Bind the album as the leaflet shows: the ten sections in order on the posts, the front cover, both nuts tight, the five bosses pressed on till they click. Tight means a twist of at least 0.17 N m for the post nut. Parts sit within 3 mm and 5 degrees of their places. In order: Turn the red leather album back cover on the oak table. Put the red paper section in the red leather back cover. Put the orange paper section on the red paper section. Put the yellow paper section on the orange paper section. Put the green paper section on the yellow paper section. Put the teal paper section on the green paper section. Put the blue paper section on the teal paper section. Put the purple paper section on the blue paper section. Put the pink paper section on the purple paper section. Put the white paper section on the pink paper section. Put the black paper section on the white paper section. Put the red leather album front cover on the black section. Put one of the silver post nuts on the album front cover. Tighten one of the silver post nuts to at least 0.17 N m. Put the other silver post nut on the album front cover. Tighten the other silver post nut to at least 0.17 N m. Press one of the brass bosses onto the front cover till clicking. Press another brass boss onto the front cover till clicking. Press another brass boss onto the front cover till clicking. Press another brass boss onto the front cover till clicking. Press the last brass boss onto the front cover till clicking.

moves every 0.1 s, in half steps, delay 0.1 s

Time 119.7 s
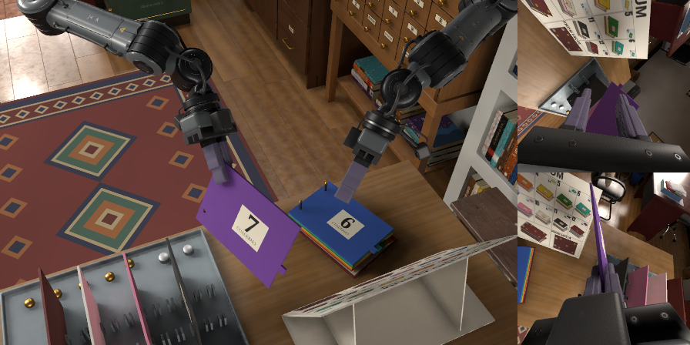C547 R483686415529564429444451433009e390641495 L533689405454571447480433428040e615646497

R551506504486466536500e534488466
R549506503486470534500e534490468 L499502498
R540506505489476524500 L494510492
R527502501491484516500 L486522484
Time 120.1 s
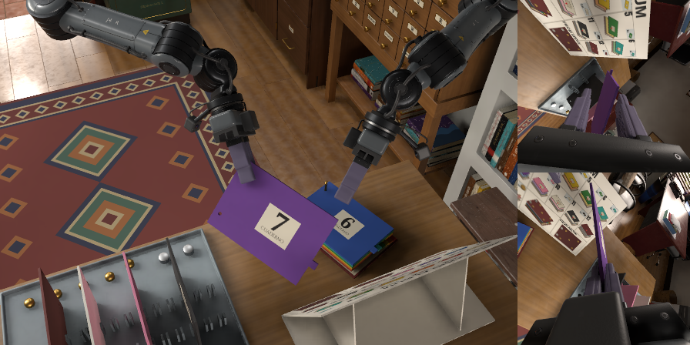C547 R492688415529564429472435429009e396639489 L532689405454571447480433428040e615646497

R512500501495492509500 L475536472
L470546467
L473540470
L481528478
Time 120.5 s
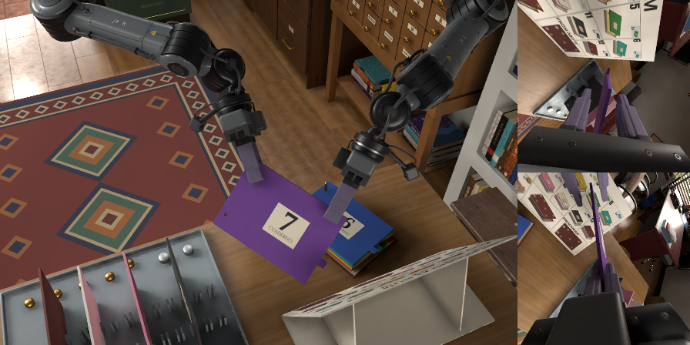C547 R495688416529564429480432430009e398638487 L527697399454571447480434428040e608649494

L491514489
hold
hold
hold
L500500500500500500460
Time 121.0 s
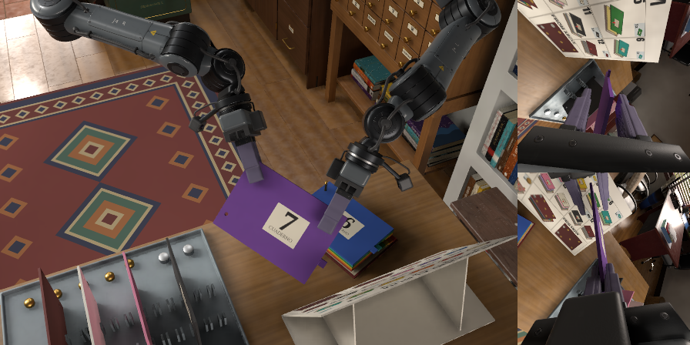C547 R495688416529564429479432430009e398638487 L525700396454571447480433428040e604650492

hold
hold
hold
hold
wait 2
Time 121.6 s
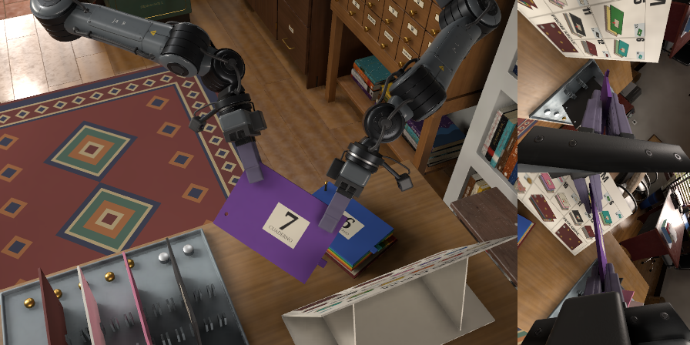C547 R495688416530564430480432429009e398638487 L525700396454571447480433428009e604650492

hold
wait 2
R501500498500500500521
hold
hold
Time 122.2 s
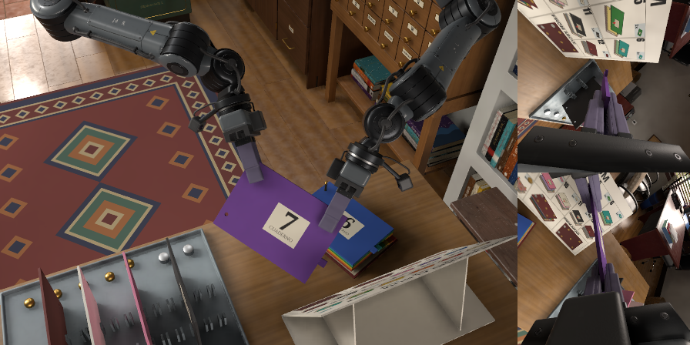C547 R495688416530565430480432429009e398638487 L525700396454571447481434428009e604650492

L500498500
hold
hold
R498494508
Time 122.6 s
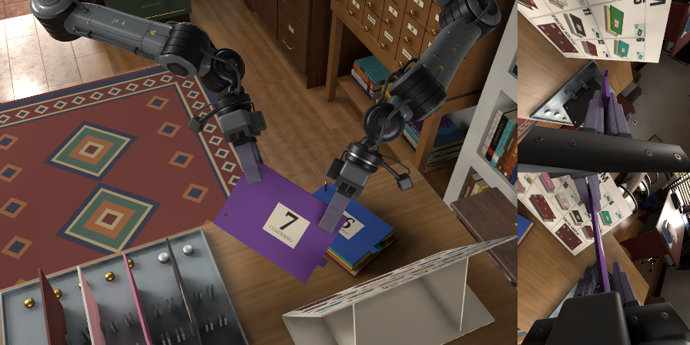C547 R495688415530564430480432429030e398638487 L525700396454571447480434428009e604650492

R492482521
R484466535
R477454552
R478454550 L500500500
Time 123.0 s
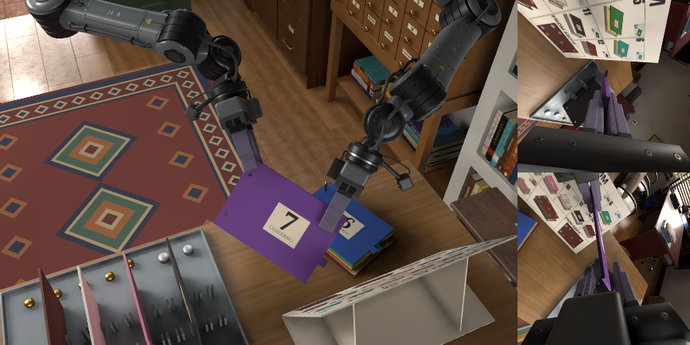C547 R492681423530564429480432429030e394636489 L525700396454571447480434428009e604650492

R483468537
R492482523 L507506506495502503500
R497492512502502499500 L517516515491502504500
R500498508 L531532530483504508500
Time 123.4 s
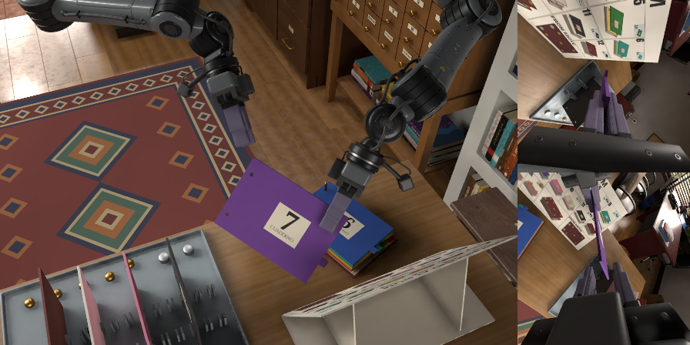C547 R489676429530565430479433429030e392635490 L527702398453569445480431430009e607651495

R500498508 L546546542474506511500
R500500508 L558556554469508514500
R500500508502502499500 L559558556467508514500
R498498506 L560558554465508513500
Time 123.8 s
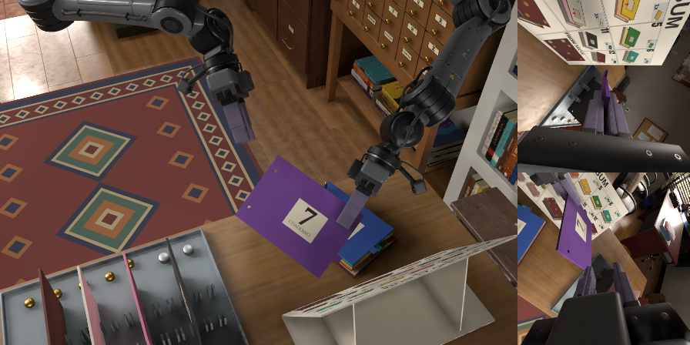C547 R489676430529565430479433429030e392635490 L537712407445554436483418445009e617657509

R498496506 L559558556465508515500
R498498506 L561560557465508515500
R498498508 L560560554467508514500
R498498508502502499500 L555558549470506512500
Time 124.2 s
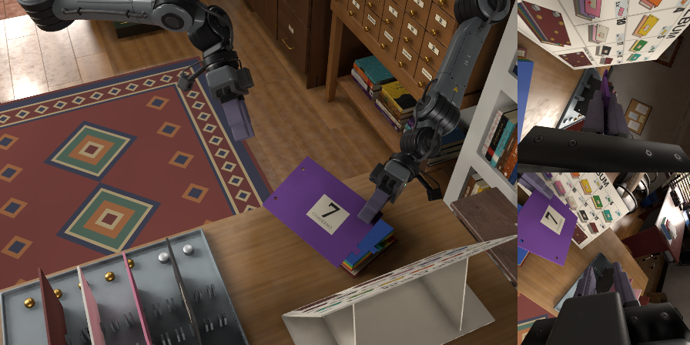C547 R489675432529565430478434428030e392634490 L552726421435527429491404472009e624664528

R498498506 L544556542474504511500
R502506509503504497500 L536554535479504509500
R506522516510508494500e510504493 L531552530481504507500
R515548527518514488500e521518493 L530550525483504508500
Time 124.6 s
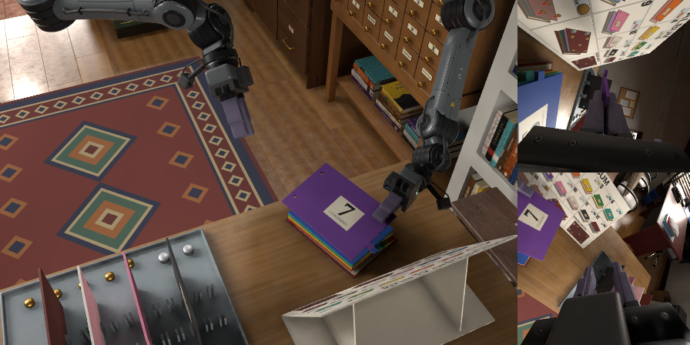C547 R489676434529567431474436427030e392635490 L559737428432512428496401488009e619670532

R523572536526522482500e528536495 L528550525486504506500
R529590544533526478500e533548501 L523544523488502505500
R531594544536528477500e529552506 L516532517490502506500
R531594544536530477500e526552511 L510518509
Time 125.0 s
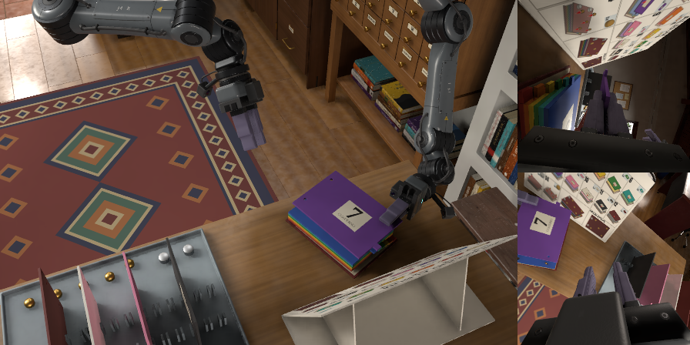C547 R494693442528576442454458422030e398641489 L565747434429501429500400498009e609678532

R533592545534530476500e522552517 L503506503498500501500
R528580541529524479500
R519558530523516486500
R510532517513510491500
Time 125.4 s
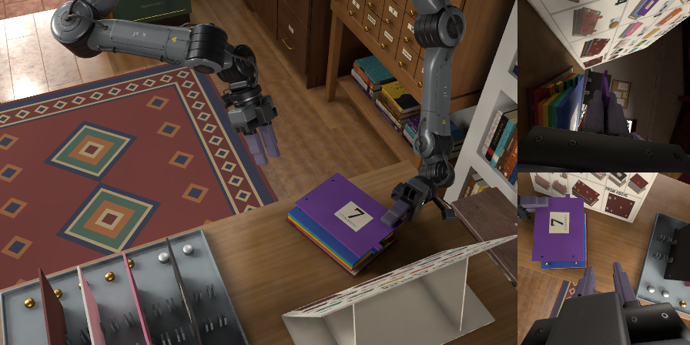C547 R501712452531584456433487427030e403654493 L566748435429499429501400501009e605680531

R507512506
hold
hold
L501500498
R500500500
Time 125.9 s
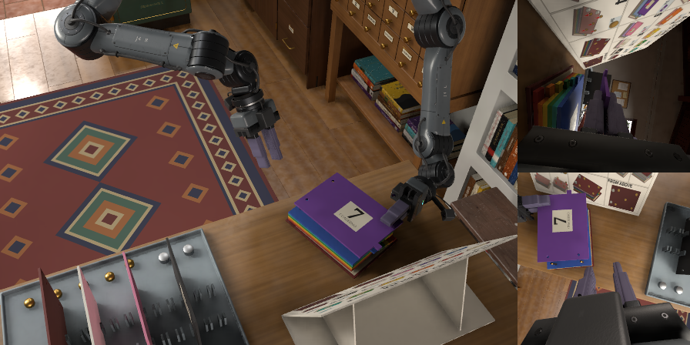C547 R502714453532585457431489428030e403655494 L566748434429499429501400501009e605680531

hold
R489500495500502500489 L497500503
R471500484499504498500 L491504510
R447502468495508495500 L487506515500498500500
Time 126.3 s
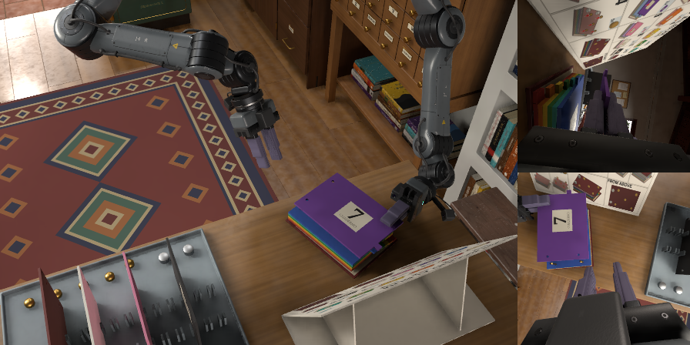C547 R500714452532584457431489429030e401654495 L566749435429499429501400501009e604680531

R419504455494512492500 L485504517
R405504446493514490500 L489504511
R400502443493516490500e430468549 L495502505
R400502443493516490500e440466545 L498502501
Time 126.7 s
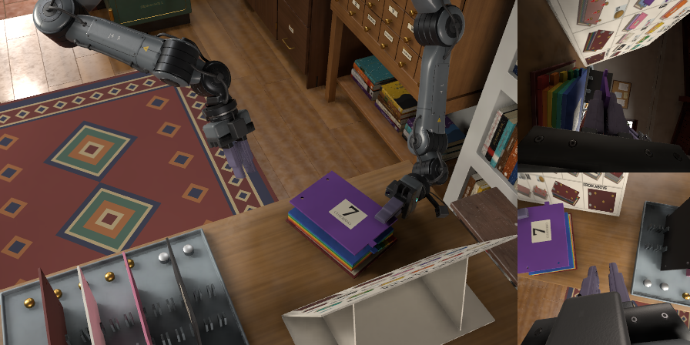C547 R485715443532581451425491435019e389651503 L563750437430499429500400501009e605681533

R400502441491514489500e448470544 L499504502
R400506443491514489500e457476542 L500506500
R401506445492516492500e465480536 L500508500
R406512449492514492500e475484528 L501508498
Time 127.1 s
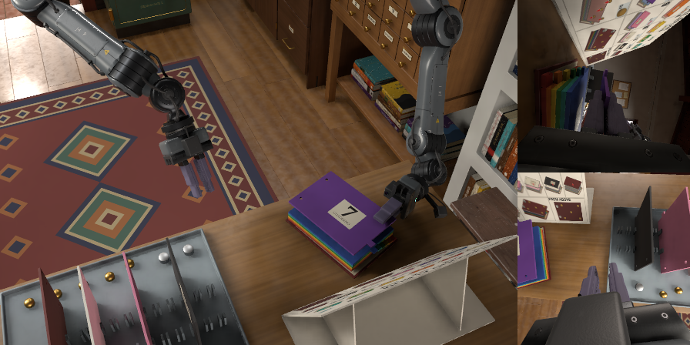C547 R463716430532575443417493444019e378645512 L563751438430499429501400501009e604681533

R414518451492514492500 L500508500
R417524454494512492500 L500508500
R421526455494512492500 L500508500
R421526455494512492500 L501504498
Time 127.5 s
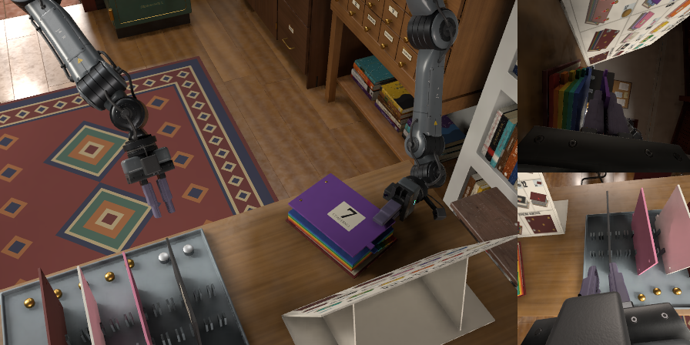C547 R441720418530570435411496455019e374643518 L563753438430499429500400501009e600682531

R423526458494512492500
R434522463493510494500
R449518473495508496500
R471510484497506497500
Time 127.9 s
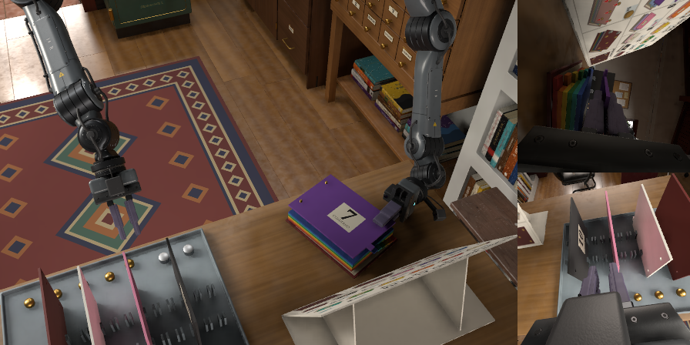C547 R427725410529565430408499461019e374644518 L563753438430499429500400501009e600682531

R490502493
hold
R500500500
L500500500
R501504498
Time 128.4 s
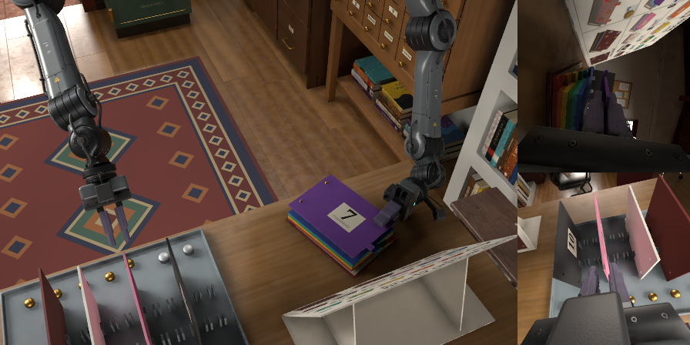C547 R423726408528564428407500464019e375645518 L563753438430499429500400501009e600682531

R503512497 L500498500499500498500
R505522491 L500498500495500495500
R507532481 L502498501493500494500
R510536472e529520471 L500496500491500493500
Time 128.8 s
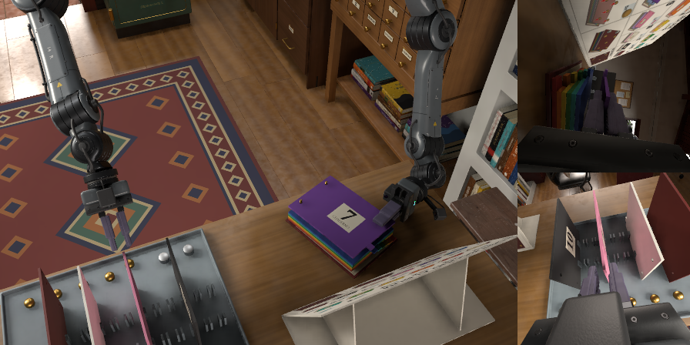C547 R424730406528564428407500464019e376647517 L563753438430500429498400503009e600682531

R514536464 L500496500492500492500
R514530464 L499498502494500492500
R511524476 L500496500495500495500
R506514485 L500498500497500497500
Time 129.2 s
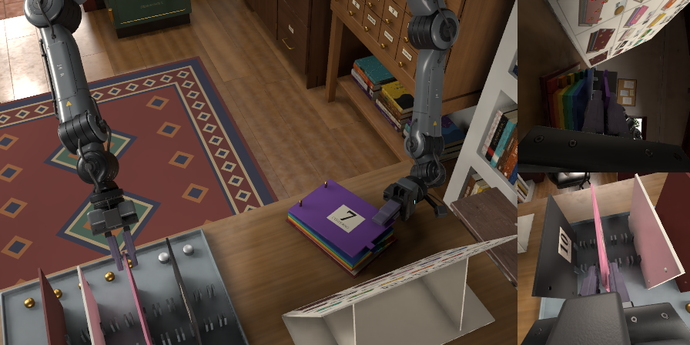C547 R427738399528564428407500463019e385653509 L563753438430500429491401508009e602682532

hold
R501500498
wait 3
R500500500500500500481 L501498498500500500519
hold
